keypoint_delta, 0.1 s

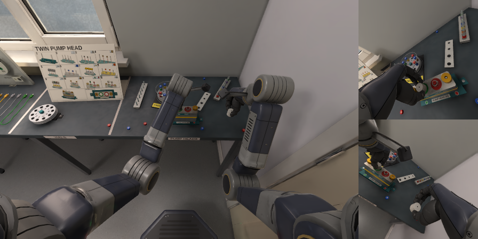R 206 443 390, 0 100 0, -1 0 100, 18, tips 14 30 124, 24 61 126, 7 63 125, -10 43 56, -22 41 51. L -1 525 494, 0 100 -1, 15 -1 -99, 18, tips 16 -29 124, 24 -62 126, 6 -63 125, -10 -40 64, -21 -39 58. Base. Head 0 52. Camera 636, 0 79 61, 100 0 0

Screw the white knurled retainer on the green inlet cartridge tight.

R500500500500500515500500485t503512497i498492497m499495498r500500500l501499501 L500501500489500516513499484t500489497i499507498m500505498r500500497l501500498 B500500500
